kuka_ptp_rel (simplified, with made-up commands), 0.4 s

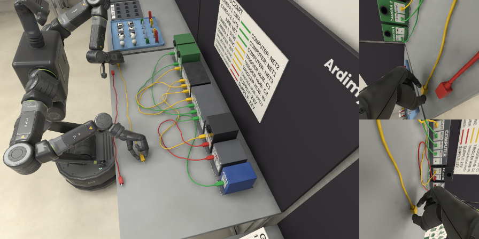R joints 130 102 -126 124 32 -64 10, 418 -548 902, 13 -70 -70, 98 18 0, 10, tips 15 29 124, 15 65 125, 6 44 74, -10 40 66, -21 39 59. L joints 126 7 -122 130 80 -104 104, 361 149 902, -5 71 -71, -100 -6 0, 10, tips 15 -29 125, 15 -65 126, 6 -43 74, -10 -40 66, -21 -40 59. Torso joints 213. Base. Camera 458 -1075 1777, 15 61 -78, 97 -23 0

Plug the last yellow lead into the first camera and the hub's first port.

R: PTP_REL {A1 -0.59, A2 -0.01, A3 -0.54, A4 -0.01, A5 -0.95, A6 0.58, A7 0.90}
R: GRIP(10.4)
L: PTP_REL {A1 -0.79, A2 -0.27, A3 -0.64, A4 0.05, A5 -0.68, A6 0.09, A7 0.75}
